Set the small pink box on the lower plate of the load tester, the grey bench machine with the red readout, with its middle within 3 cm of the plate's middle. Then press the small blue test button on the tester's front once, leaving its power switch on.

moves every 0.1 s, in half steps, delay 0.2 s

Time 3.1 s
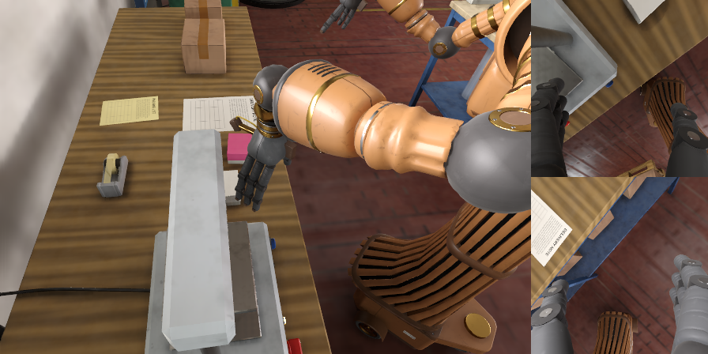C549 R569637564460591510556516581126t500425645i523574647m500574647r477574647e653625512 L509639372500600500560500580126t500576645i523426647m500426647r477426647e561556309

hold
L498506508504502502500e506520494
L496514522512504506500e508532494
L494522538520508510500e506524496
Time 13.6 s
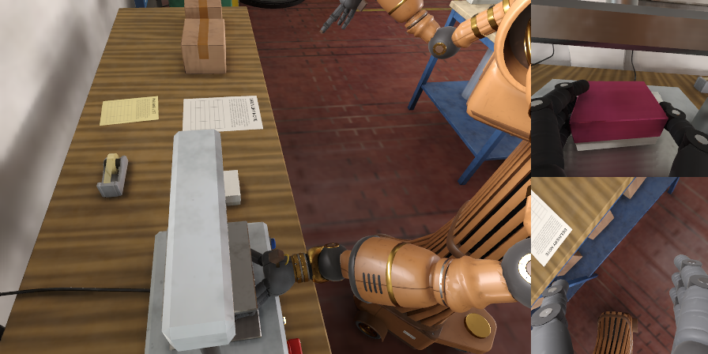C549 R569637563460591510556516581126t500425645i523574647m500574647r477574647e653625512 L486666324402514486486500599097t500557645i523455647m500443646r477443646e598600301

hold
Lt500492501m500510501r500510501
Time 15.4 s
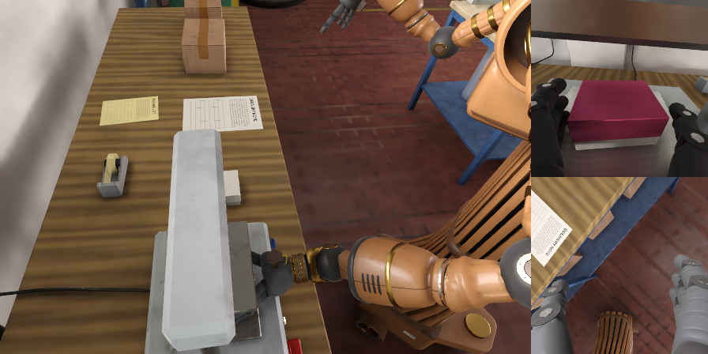C549 R569637563460591510556516581126t500425645i523574647m500574647r477574647e653625512 L486667324402514486486500599126t500573645i523428646m500428646r477428646e598600301

L562486518498500502500
L576484530496502502500
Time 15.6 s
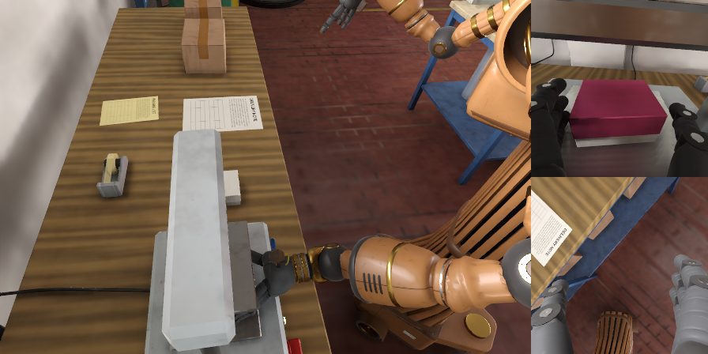C549 R569637564460591510556516581126t500425645i523574647m500574647r477574647e653625512 L489666325402514486485500599126t500573645i523428646m500428646r477428646e599597299

L576486550496506500500
L568488568496510500500
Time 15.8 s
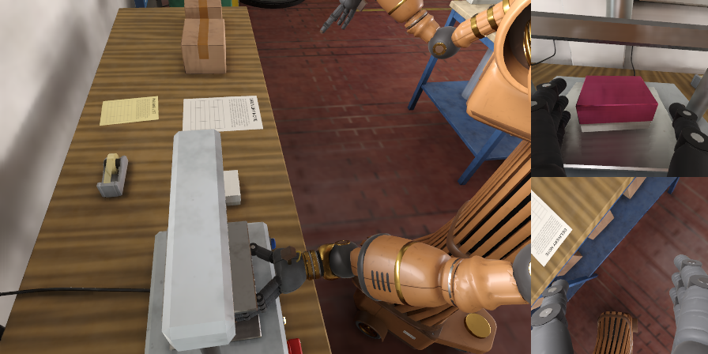C549 R569637563460591510556516581126t500425645i523574647m500574647r477574647e653625512 L497664327402514486486501599126t500573645i523428646m500428646r477428646e602595297

L564496578498512502500
L564504580502512502500
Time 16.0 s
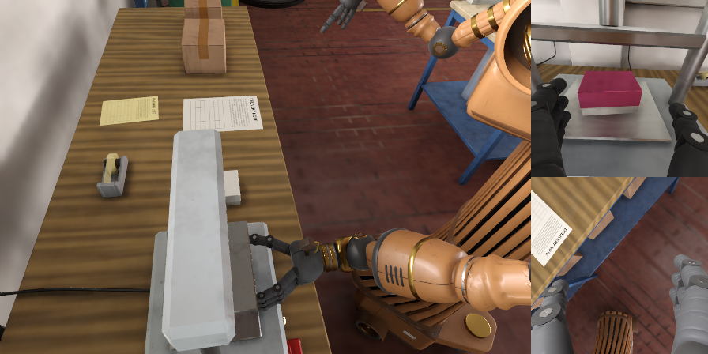C549 R569637563460591510556516581126t500425645i523574647m500574647r477574647e653625512 L505663334402514488489503599126t500573645i523428646m500428646r477428646e606595296

L560516580504510498500
L552532580504510496500
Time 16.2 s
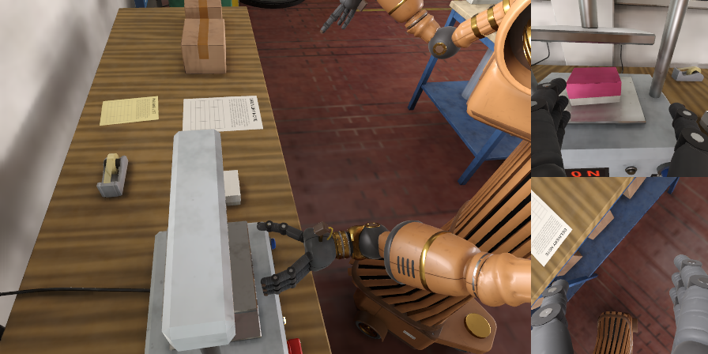C549 R569637564460591510556516581126t500425645i523574647m500574647r477574647e653625512 L511663341401514491492504600126t500573645i523428646m500428646r477428646e610598297

L544548578504508496500
L536560576504506496500
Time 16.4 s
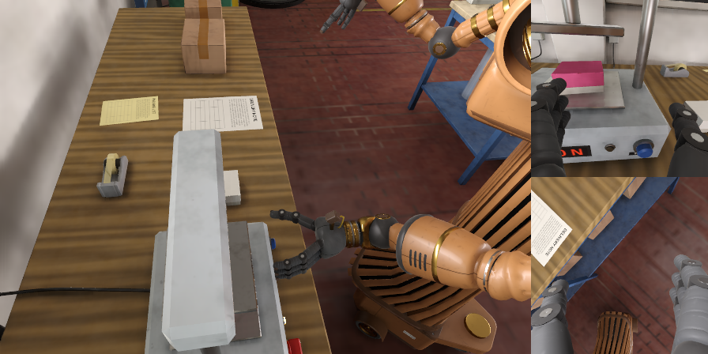C549 R569637563460591510556516581126t500425645i523574647m500574647r477574647e653625512 L517664350401514495495502600126t500573645i523428646m500428646r477428646e620605300

L526570570502504494500
L520576566502504492500
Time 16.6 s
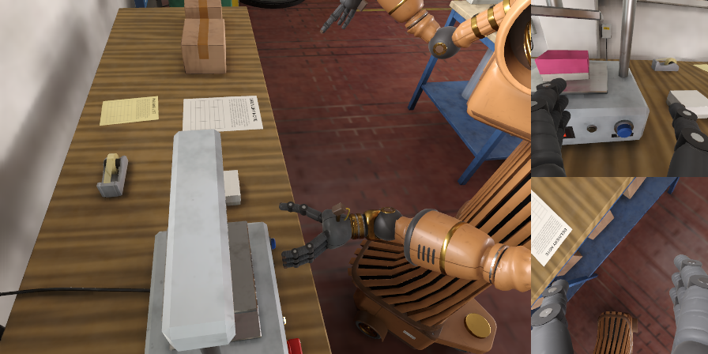C549 R569637563460591510556516581126t500425645i523574647m500574647r477574647e653625512 L523671360401516498498501600126t500573645i523428646m500428646r477428646e634619313

L518574562502502492500
L516566554500502492500
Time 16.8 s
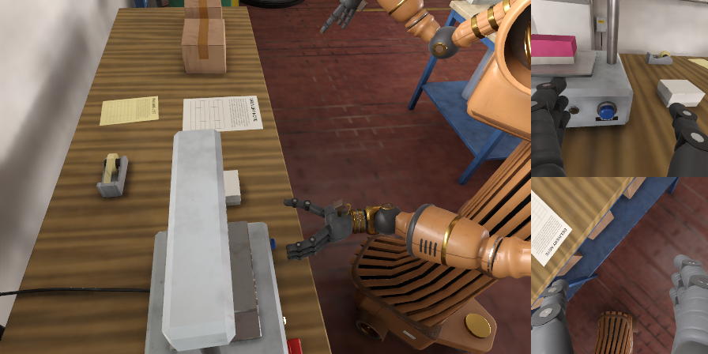C549 R569637564460591510556516581126t500425645i523574647m500574647r477574647e653625512 L526679368402518499499500600126t500573645i523428646m500428646r477428646e640626323

L512550542500502492500
L508534528
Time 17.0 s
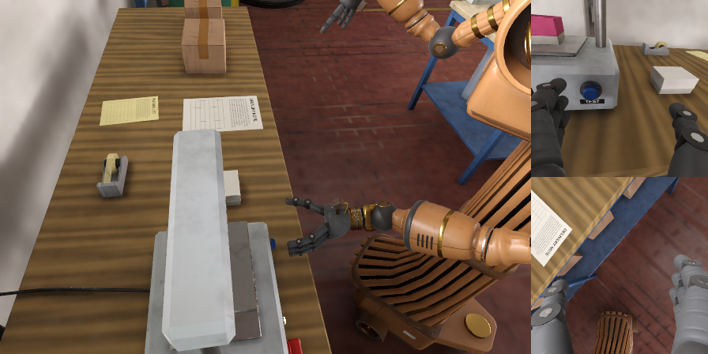C549 R569637564460591510556516581126t500425645i523574647m500574647r477574647e653625512 L528687375402520499499500600126t500573645i523428646m500428646r477428646e643631332

L504518514
L502506504500500498500
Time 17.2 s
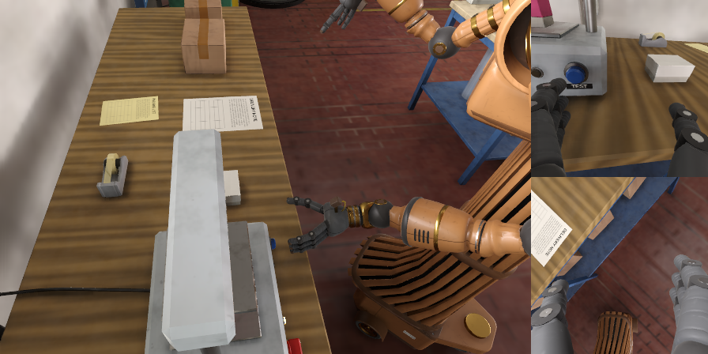C549 R569637564460591510556516581126t500425645i523574647m500574647r477574647e653625512 L529691378403522499499500600126t500573645i523428646m500428646r477428646e643632335

L500500500
hold
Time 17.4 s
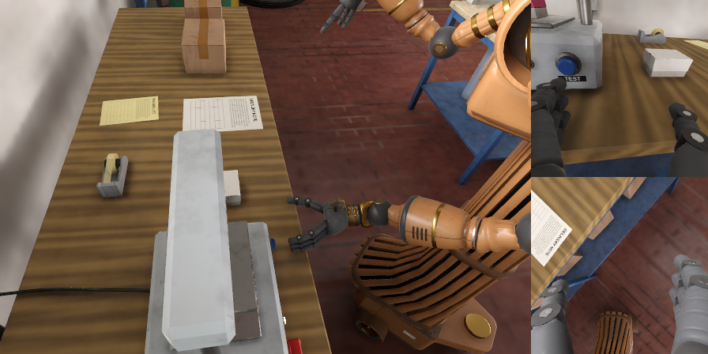C549 R569637564460591510556516581126t500425645i523574647m500574647r477574647e653625512 L529694380403523500500500600126t500573645i523428646m500428646r477428646e644634337

L498500498
L484498496
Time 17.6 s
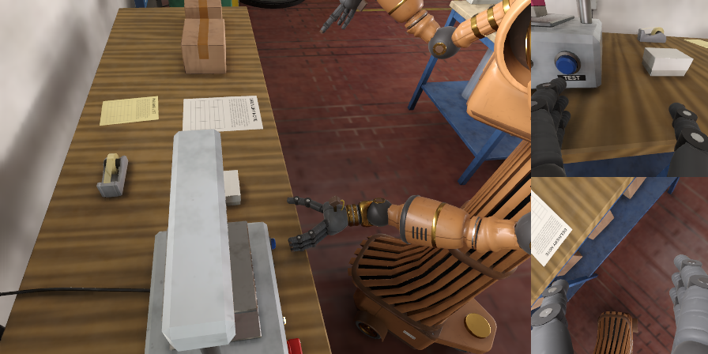C549 R569637563460591510556516581126t500425645i523574647m500574647r477574647e653625512 L529694380403523499499500600126t500573645i523428646m500428646r477428646e644634337

L470498494500502498500
L464498494
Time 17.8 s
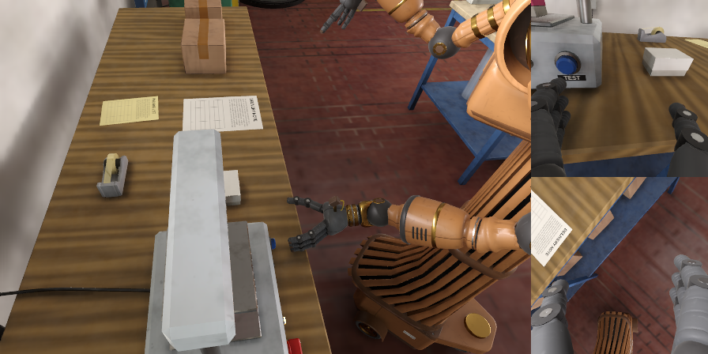C549 R569637564460591510556516581126t500425645i523574647m500574647r477574647e653625512 L529694380403524500499500600126t500573645i523428646m500428646r477428646e643634337

L468498494
L472498494
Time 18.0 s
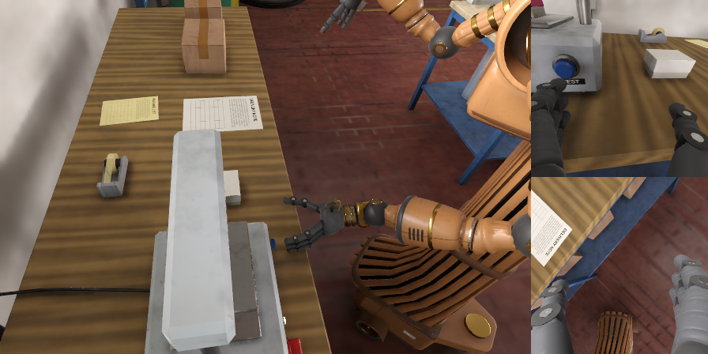C549 R569637564460591510556516581126t500425645i523574647m500574647r477574647e653625512 L525693379403524500500500600126t500573645i523428646m500428646r477428646e639634336

L476498496
L482498498
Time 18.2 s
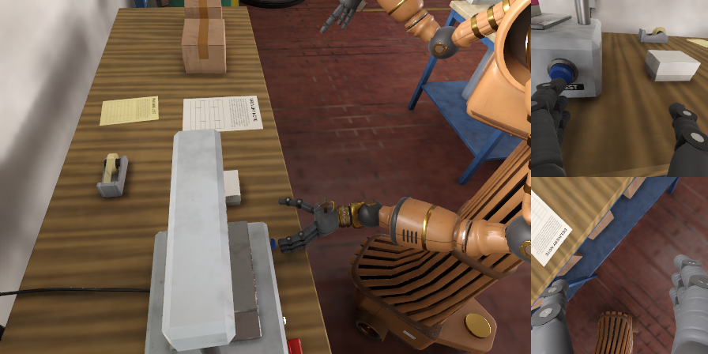C549 R569637563460591510556516581126t500425645i523574647m500574647r477574647e653625512 L522693379403524500501500600126t500573645i523428646m500428646r477428646e637634335

L486498498
L486498498
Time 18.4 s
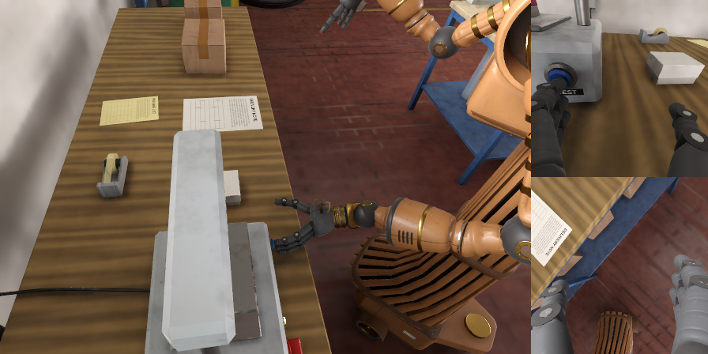C549 R570637564460591510556516581126t500425645i523574647m500574647r477574647e653625512 L520693378403524500500500600126t500573645i523429646m500428646r477428646e635635335

hold
hold
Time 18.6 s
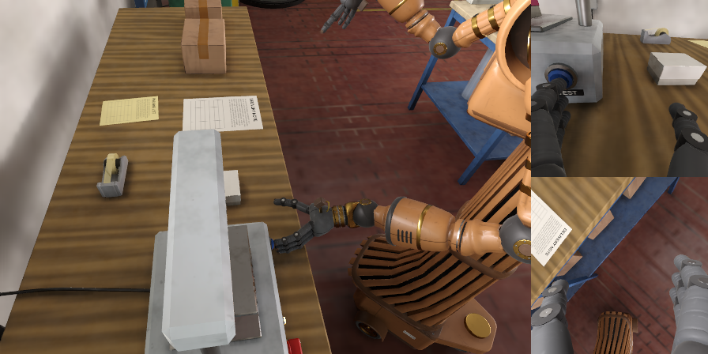C549 R570637564460591510556516581126t500425645i523574647m500574647r477574647e653625512 L519693378403524499499500600126t500573645i523429646m500428646r477428646e635635336

hold
hold
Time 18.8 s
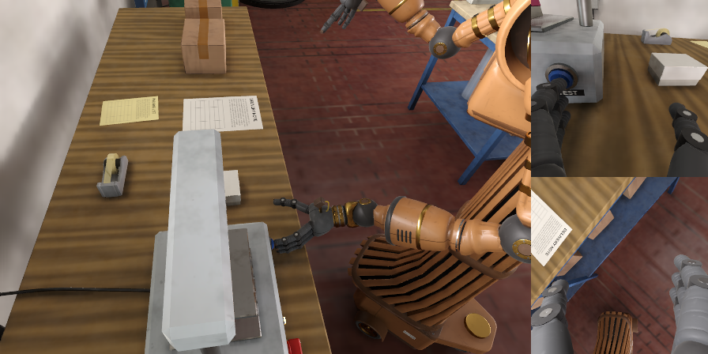C549 R570637564460591510556516581126t500425645i523574647m500574647r477574647e653625512 L519693378403524498498500600126t500573645i523429646m500428646r477428646e635635336

hold
Li500499501
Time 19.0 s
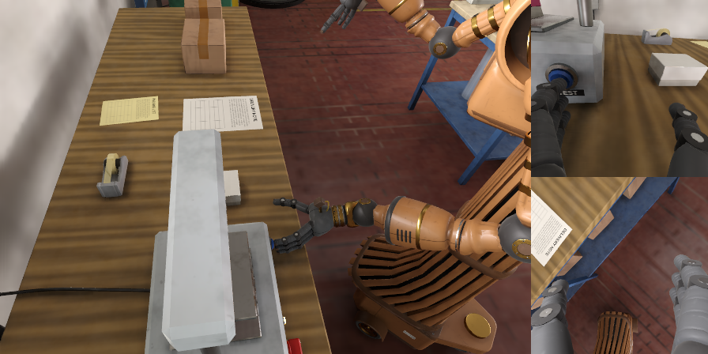C549 R570637564460591510556516581126t500425645i523574647m500574647r477574647e653625512 L519693378403524498498500600126t500573645i523429646m500428646r477428646e635635336

hold
hold
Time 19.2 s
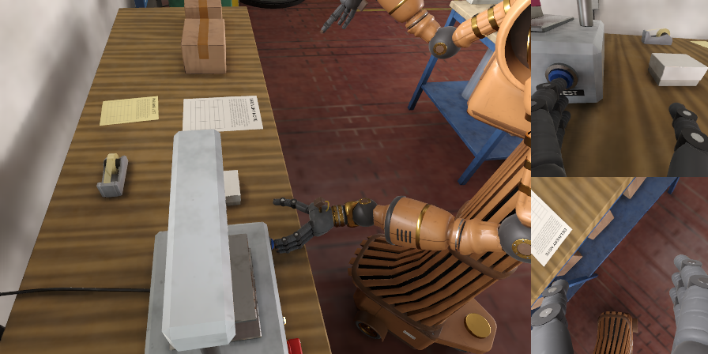C549 R570637564460591510556516581126t500425645i523574647m500574647r477574647e653625512 L519693378403524498498500600126t500573645i523429646m500428646r477428646e635635336

hold
hold
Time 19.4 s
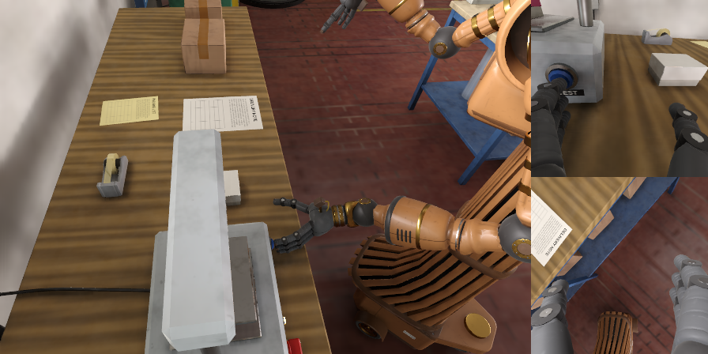C549 R570637564460591510556516581126t500425645i523574647m500574647r477574647e653625512 L519693378403524498498500600126t500573645i523429647m500428646r477428646e635635336

hold
Li500499499
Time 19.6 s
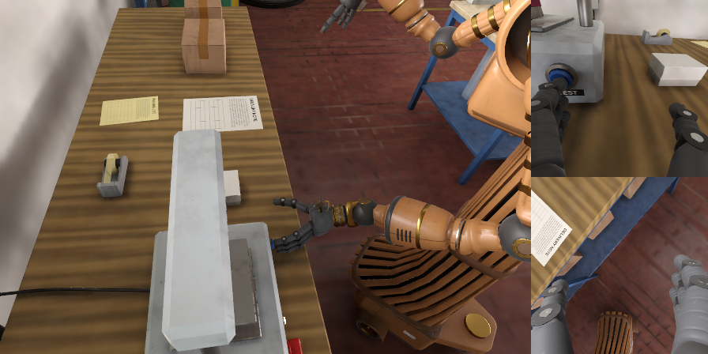C549 R570637564460591510556516581126t500425645i523574647m500574647r477574647e653625512 L519693378403524498497500600126t500573645i523429647m500428646r477428646e635635336

hold
hold
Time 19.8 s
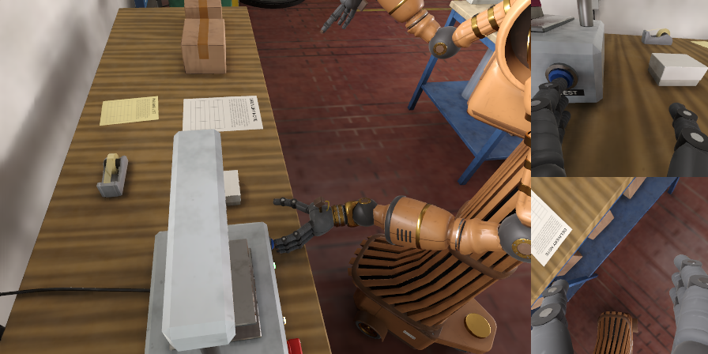C549 R570637564460591510556516581126t500425645i523574647m500574647r477574647e653625512 L519693378403524498497500600126t500573645i523429647m500428646r477428646e635635336

L504500500500508498500t500502500i500496499m500498500r500498500
L522498500500510498500
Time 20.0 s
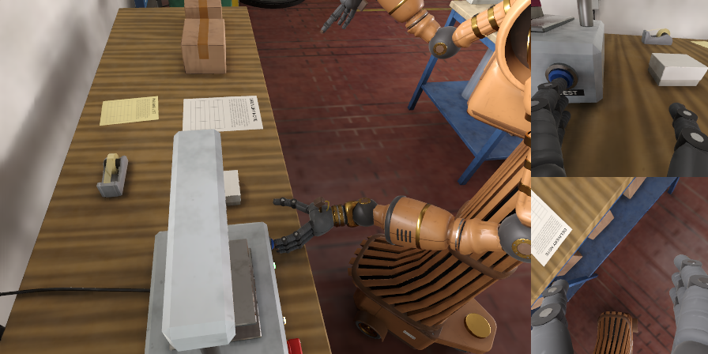C549 R570637564460591510556516581126t500425645i523574647m500574647r477574647e653625512 L519693378403524498497500600126t500573645i523429647m500428646r477428646e635635336

L540494500500510498500i500496500
L554486502i500499500
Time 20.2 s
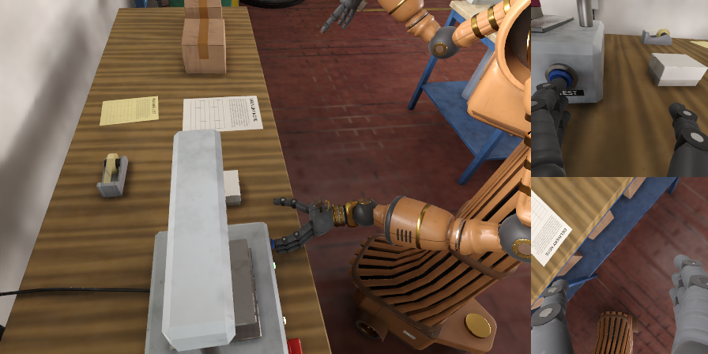C549 R569637564460591510556516581126t500425645i523574647m500574647r477574647e653625512 L520693379403524499499500600126t500575645i523426646m500427646r477427646e637634335

L558480502500504500500i500501500
L552476502i500502500
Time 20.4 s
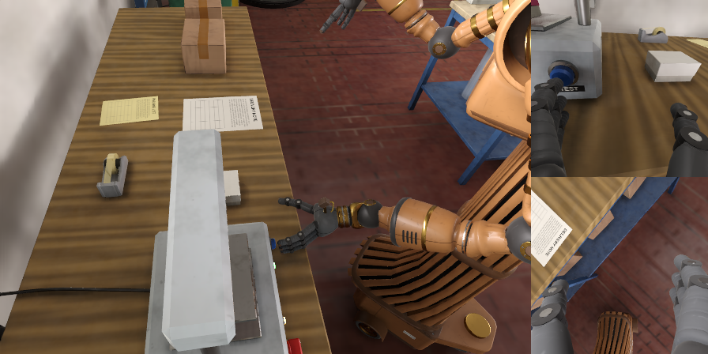C549 R569637563460591510556516581126t500425645i523574647m500574647r477574647e653625512 L525692379403525502502500600126t500576645i523424646m500426646r477426646e642632333

L540482500i500501500
L528488500
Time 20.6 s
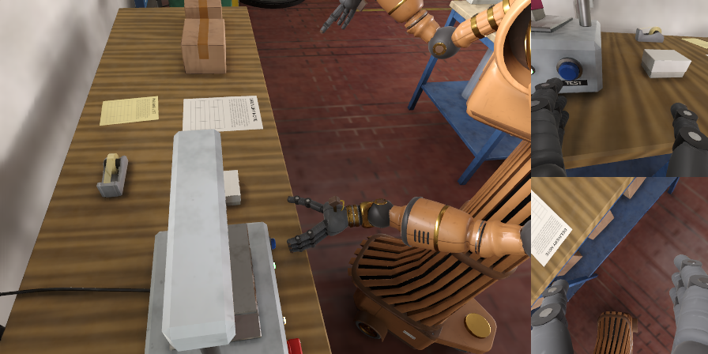C549 R569637563460591510556516581126t500425645i523574647m500574647r477574647e653625512 L530691379403525503503500600126t500576645i523425646m500426646r477426646e644631333

L514492500
hold
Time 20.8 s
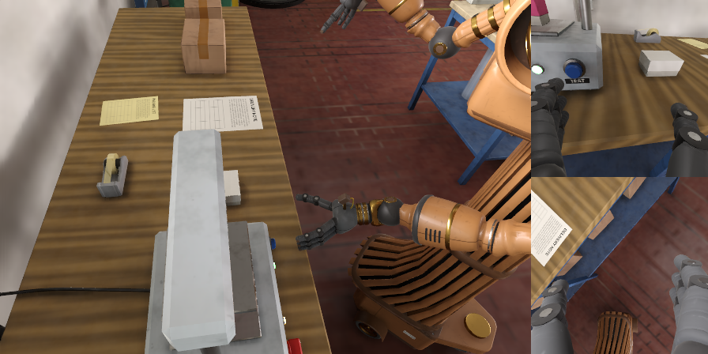C549 R569637564460591510556516581126t500425645i523574647m500574647r477574647e653625512 L536688379403525503503500600126t500576645i523426646m500426646r477426646e650628332

L502500500
hold
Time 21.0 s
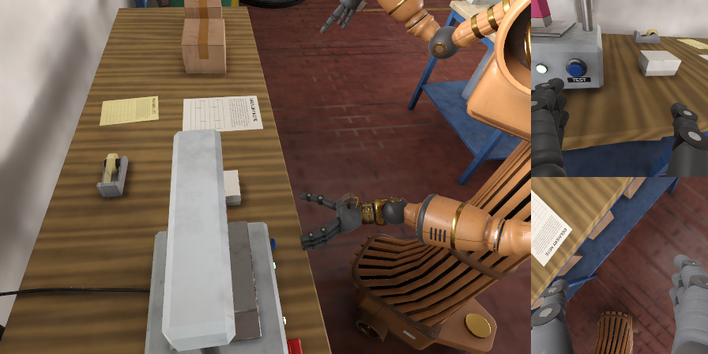C549 R569637563460591510556516581126t500425645i523574647m500574647r477574647e653625512 L537688379403525503503500600126t500576645i523426646m500426646r477426646e650628332

hold
hold
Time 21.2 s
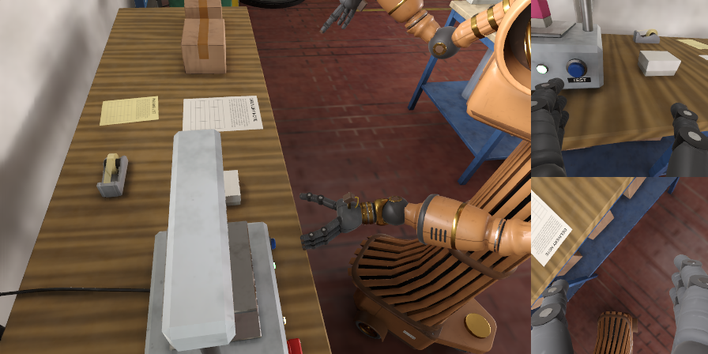C549 R569637564460591510556516581126t500425645i523574647m500574647r477574647e653625512 L537688379403525503503500600126t500576645i523426646m500426646r477426646e651628332

hold
hold
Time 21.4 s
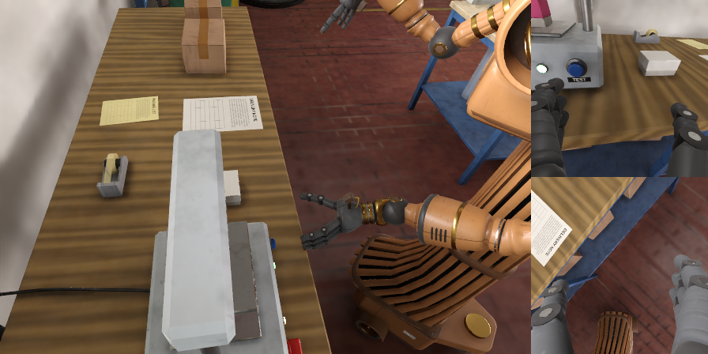C549 R569637564460591510556516581126t500425645i523574647m500574647r477574647e653625512 L537688379403525503503500600126t500576645i523426646m500426646r477426646e651628332

hold
hold
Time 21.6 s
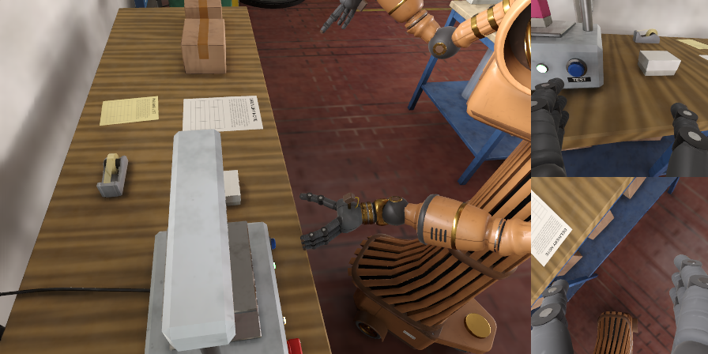C549 R569637564460591510556516581126t500425645i523574647m500574647r477574647e653625512 L537688379403525503503500600126t500576645i523426646m500426646r477426646e651628332

hold
hold
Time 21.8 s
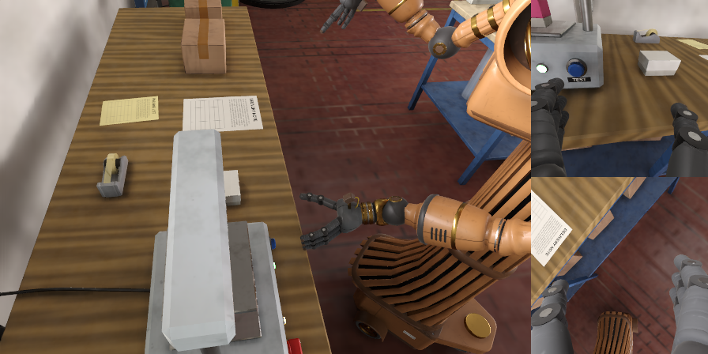C549 R569637564460591510556516581126t500425645i523574647m500574647r477574647e653625512 L537688379403525503503500600126t500576645i523426646m500426646r477426646e651628332

hold
hold
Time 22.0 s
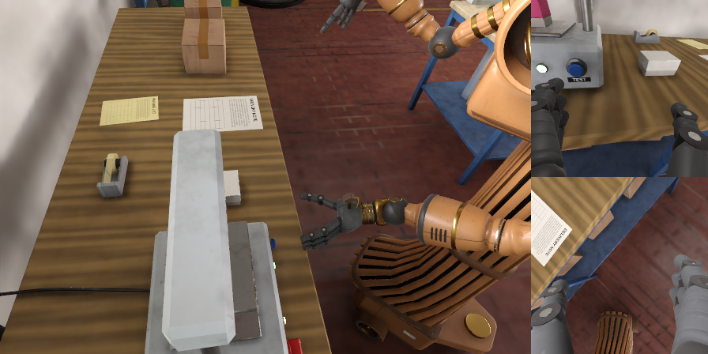C549 R569637564460591510556516581126t500425645i523574647m500574647r477574647e653625512 L537688379403525503503500600126t500576645i523426646m500426646r477426646e651628332

done
